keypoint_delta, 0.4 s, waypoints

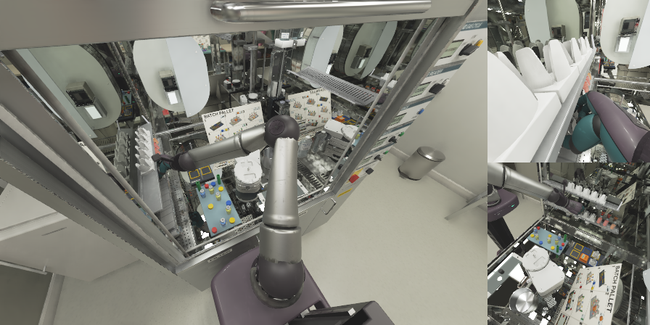R -392 560 477, -63 74 -21, -45 -13 88, 22, tips 15 21 125, 15 72 125, 6 44 66, -10 40 59, -21 40 53. Base. Camera 785, 0 72 70, 100 0 0

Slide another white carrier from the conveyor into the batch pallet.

R499494500493499513507503486t501511498i501490498m500501496r500501498l500501499 B500500500
